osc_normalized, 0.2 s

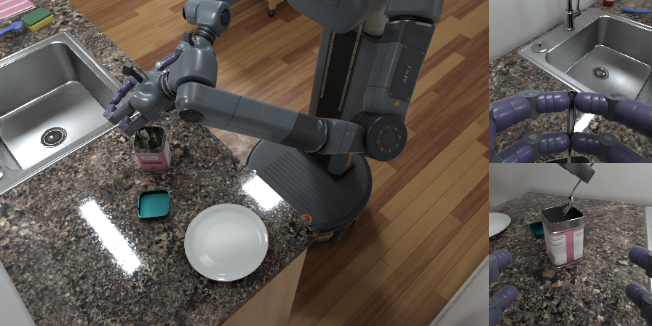R 520 -119 108, 85 37 -37, 39 -92 0, 125, tips 22 -72 176, 22 72 176, -22 72 176, -22 -72 176. L 697 -91 193, 50 -64 -58, -79 -61 -1, 3, tips 22 12 156, 22 -10 156, -22 -10 156, -22 10 156. Camera 889 611 902, -37 -45 -82, -75 66 -2

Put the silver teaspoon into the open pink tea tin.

[0.000, 0.000, 0.000, 0.000, 0.000, 0.000, -0.66, 0.000, 0.000, 0.000, 0.000, 0.000, 0.000, 0.000, 0.000, 0.000, 0.000, 0.000, 0.000, -0.025, 0.068, -0.033, -0.149, -0.121, 0.099, 1.00, 0.000, 0.000, 0.000, 0.000, 0.000, 0.000, 0.000, 0.000, 0.000, 0.000, 0.000, 0.000]
